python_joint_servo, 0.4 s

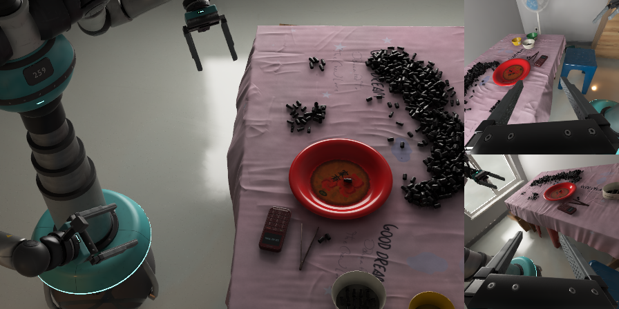R joints 33 36 -33 85 -75 79 -48, 408 -48 214, -9 87 -48, 92 -11 -38, 80. L joints -38 11 76 118 -79 88 -67, 176 409 242, 82 -32 -47, -38 -92 -4, 80. Torso joints 235. Camera 1311 -388 1510, -53 38 -76, 64 76 -6
right.servo_j([0.584, 0.626, -0.584, 1.492, -1.315, 1.371, -0.846])
right.gripper.move(0.080)
left.servo_j([-0.661, 0.188, 1.335, 2.060, -1.377, 1.535, -1.172])
left.gripper.move(0.080)
torso.move(0.235)

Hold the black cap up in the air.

right.servo_j([0.583, 0.625, -0.581, 1.494, -1.317, 1.373, -0.844])
left.servo_j([-0.662, 0.189, 1.335, 2.062, -1.376, 1.534, -1.170])
torso.move(0.193)
